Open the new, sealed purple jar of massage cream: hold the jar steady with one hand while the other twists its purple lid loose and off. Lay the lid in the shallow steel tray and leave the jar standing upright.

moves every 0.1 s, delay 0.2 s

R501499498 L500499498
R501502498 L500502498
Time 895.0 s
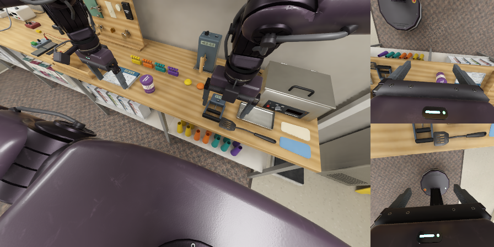C561 R529580309500600500591500459110e584495259 L428585344500600500409500541110e388509282

R500510499e499510502 L501509498e501509502
R500518499e498519502 L501517499e501518502
R501520499e499522501 L500520499e501521502
R501517499e499519500 L500517499e501519501
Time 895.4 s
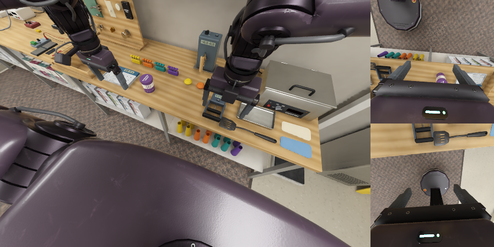C561 R529581309500600500591500459110e584495259 L428586344500600500409500541110e388510282

R500512498e499514500 L500511498e501513501
hold
hold
hold
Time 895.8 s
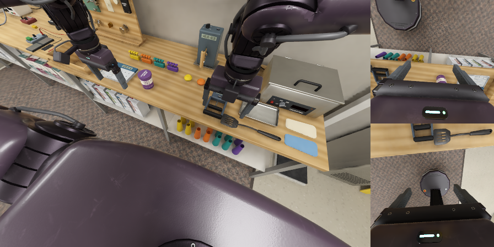C562 R529580309500600500591500459110e584495259 L428585344500600500409500541110e388509282

hold
hold
R501499499500510500500e496496497 L501504502503505500500e502496498
R501499498500522500500 L502509506506512500500e503491494
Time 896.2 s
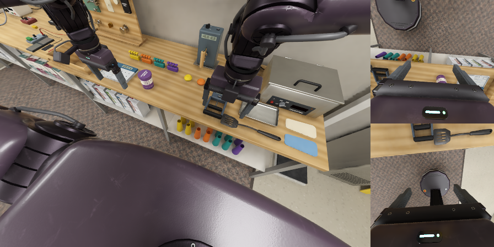C561 R529580309500600500591500459110e584495259 L428585344500600500409500541110e388509282

R500499498500535500500e497497499 L502513509510518501500e505488492
R500500498500544500500e497498499 L503517513512523502500e502494493
R501500498501548500500 L503521516514528504500e496506497
R501500499501549500500e503506505 L504523518516530506500e491514499
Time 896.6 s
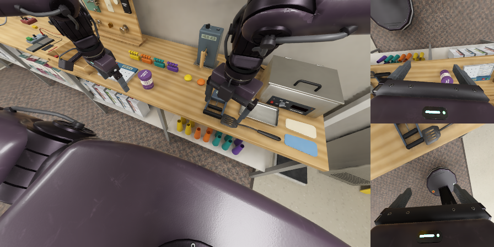C561 R529580309500600499561500421110e583493258 L428591349500599513422492562110e389506278

R500499500500549500500e499501502 L504523519517530507500
R500499499500549500500 L504523519517530509500
R501499498500548500500e499499500 L504523519517530512500
R501500498500548500500 L504523519517529514500
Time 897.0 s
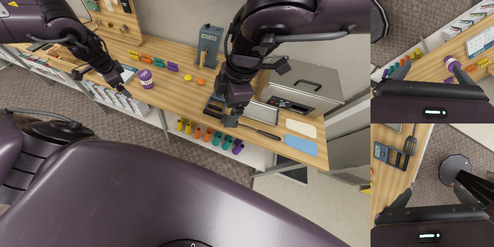C561 R529580309500600500490500400110e584495259 L430602358501593536460467585110e387510278

R501500498500549500500e498499501 L504522518517528515500
R500500499501549500500e498499499 L504522518517527516500
R500499499501548500500e499501501 L503522519517526518500
R500499498500548500500e499500501 L503522519517525520500
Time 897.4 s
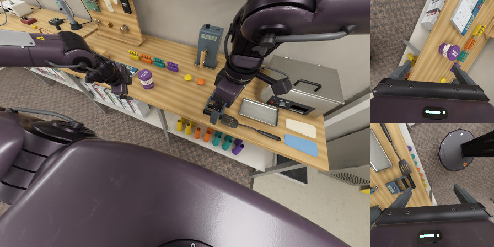C561 R529580309500600500425500434110e584494259 L431612367501582558507442581110e386513282

R501499499500549500500 L503521519517523522500
R501500499500549500500e498499500 L503521518517522523500
R501500498500547500500 L503521518516520524500
R500499497500546500500e499500501 L503520518516518524500
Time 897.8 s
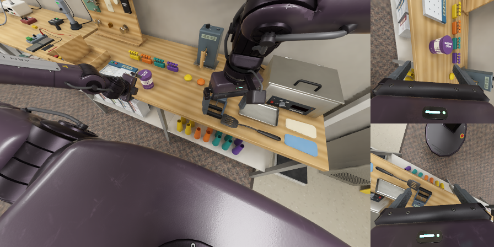C562 R529580309500600500400500502110e584494259 L433622376501565576553435555110e385523290

R500499498500545500500e498498500 L503519517516517524500e496550514
R501500499500543500500 L502518516516515524500e496558506
R500500499500543500500e498500501 L500518516516512525500
R500500499500544500500e498499500 L499517516516511526500
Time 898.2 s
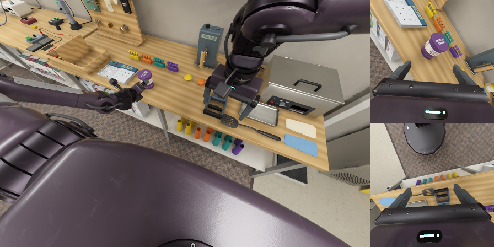C561 R529580309500600500424500565110e585495259 L434631384502547588585452523110e384543295

R500499498501545500500e499500501 L501515516515510525500
R501499498500547500500e499500501 L502514514514508523500
R502500498500548500500 L502511512512506520500
R501500499500548500500e497499501 L502508509509504515500
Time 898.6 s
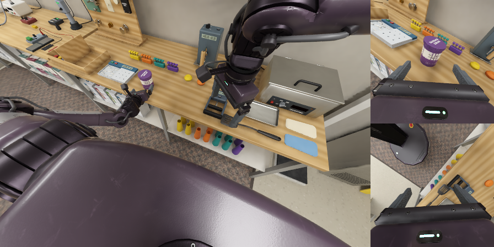C561 R529580309500600500483500599110e585494259 L434638391502527596599484503110e385571289

R500500499500548500500 L502505505505502509500
R500499498500549500500e497499501 L500502501502501504500
R500499498500549500500e498499500 L500499499501500501500
R501499498500549500500e499500501
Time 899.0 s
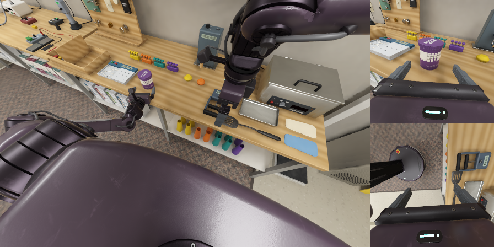C562 R529580309500600500555500584110e584495259 L434641394502520598600500498110e388580288

R501499498500544500500e498499500
R501500499500534500500
R500500499500522500500
R500499499500510500500
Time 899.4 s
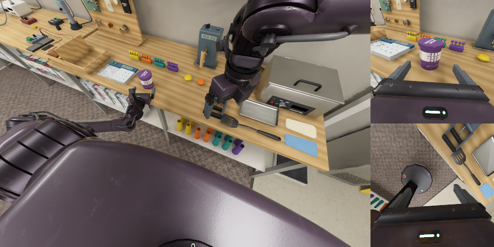C561 R529580309500600500594500534110e584495259 L435641394502519598600500498110e389580288

hold
hold
hold
R501500498
hold
